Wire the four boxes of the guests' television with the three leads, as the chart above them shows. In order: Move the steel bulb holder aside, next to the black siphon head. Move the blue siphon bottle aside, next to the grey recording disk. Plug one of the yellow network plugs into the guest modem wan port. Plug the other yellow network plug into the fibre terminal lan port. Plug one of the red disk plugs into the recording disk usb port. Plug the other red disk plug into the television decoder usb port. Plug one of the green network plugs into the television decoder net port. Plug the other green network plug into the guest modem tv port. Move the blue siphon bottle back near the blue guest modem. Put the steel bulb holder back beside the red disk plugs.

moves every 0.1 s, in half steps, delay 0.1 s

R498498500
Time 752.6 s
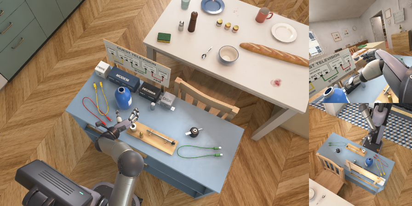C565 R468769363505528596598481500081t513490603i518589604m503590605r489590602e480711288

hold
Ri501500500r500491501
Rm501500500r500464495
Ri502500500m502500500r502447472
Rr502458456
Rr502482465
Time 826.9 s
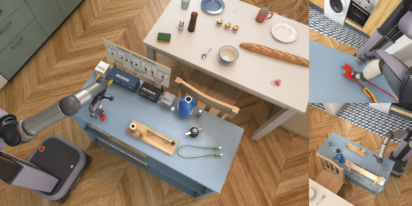C565 R421827382519596478424500435024t513522603i520558605m505559604r492534555e407740356

Rt501508498i499495499m500495499r500500499
Rt499489503i500505501m500504502r500500501
Ri500504501
hold
hold
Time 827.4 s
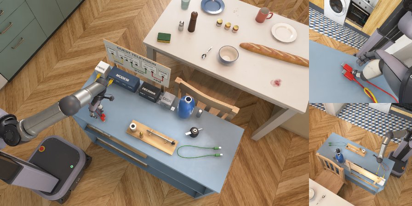C565 R421827382519596478424500435023t513522604i520558605m505558605r492534555e407740356

R505504489505502506500
R514510478511502509500
R522516465518504516500
R526522461522504518500
R520526467518502514500
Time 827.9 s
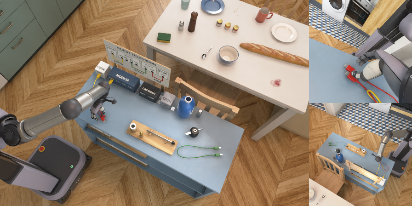C565 R423829379513598484423500436026t513520604i520559605m505559605r492534555e409741353

R512528479511502509500
R503524490
R493518493502502502500
R489510491502504500500
R483504488
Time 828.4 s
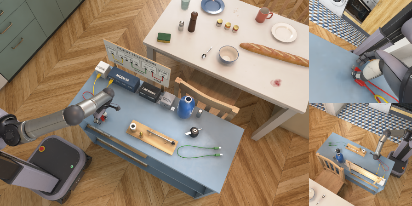C565 R425834375508599490422500437026t513520604i520559605m505559605r492534555e412744347

R481500492500506500500
R479500496500506500500
R480500502500506500500
R481500506500506500500
R483500508500506500500
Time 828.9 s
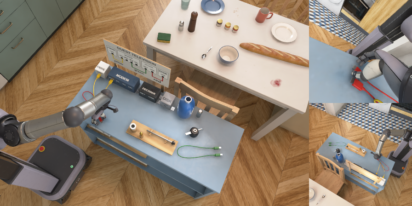C565 R422835374507599490420500440026t513520604i520559605m505558605r492534555e412744345

R485498510m500501501
hold
hold
R496500502
Rm500501501
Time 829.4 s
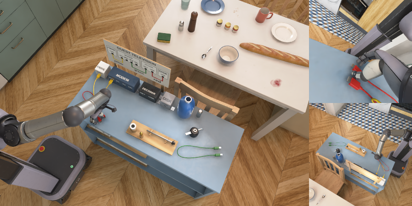C565 R420835375507599490419500442026t513520604i520559605m505558605r492534555e412744345

hold
R498500500
Rm500502501
hold
hold
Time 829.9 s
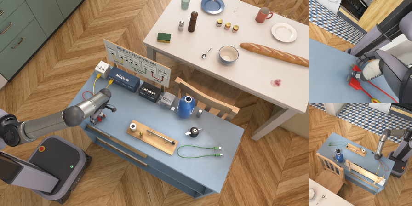C565 R420835375507599490419500442026t513520604i520559605m506558605r492534555e412744345

R493500513500508500500m499502501
R490500521500516500500
R491502523500516500500
Rm500502500
hold
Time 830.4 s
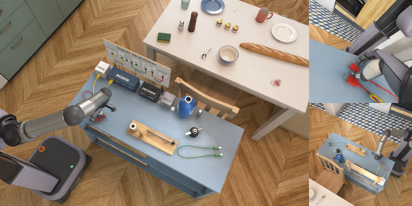C565 R419835378506599490415500447026t513520604i520559605m505559606r492534555e412744347

hold
hold
Rt500503500i500496500m500497500
R500500500500500498500t500504500i500495500m500496500
Ri500495500m500496500
R500500500t500503500i500495500m500496500
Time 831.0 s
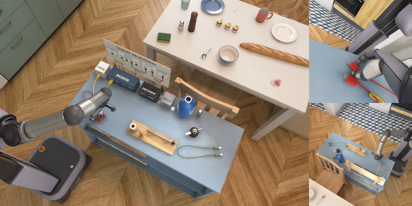C565 R419835378506599490414500448022t513522604i520556605m505558605r492534555e412744347

Rt500503500i500495500m500496500
Rt500503500i500495500m500496500
Rt500499501i500498500m500496501
Rt500498500i500500499m500496500
Rm500496501
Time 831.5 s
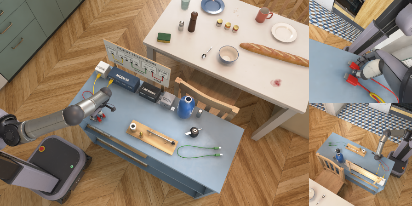C565 R419835378506599490414500448015t513524605i520550606m505552605r492534555e412744347

Rm500495500
Rt500505499i500499500m500499500
Rt501513497i499496499m500497498r500500499
Rt502520494i499492498m499494496r500500497
Rt502520493i499491497m499492496
